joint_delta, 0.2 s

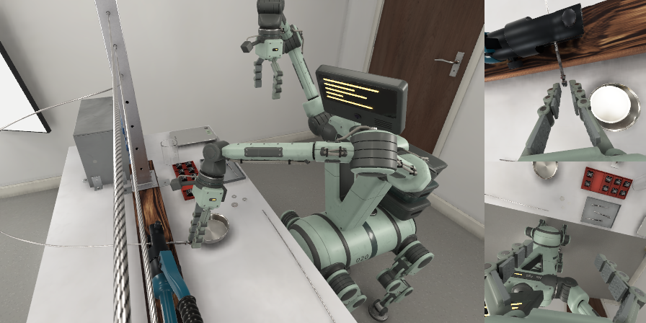R joints 164 29 -119 86 -30 109 -129, 385 -132 1131, 0 0 -100, 0 -100 0, 116. L joints 125 17 -126 75 -71 70 -130, 700 114 849, 33 13 -94, 5 -99 -12, 20. Torso joints 191. Camera 791 662 1410, -32 -79 -52, -93 38 0

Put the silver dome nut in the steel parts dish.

R500501500500500500500500 L469386489414435632548500
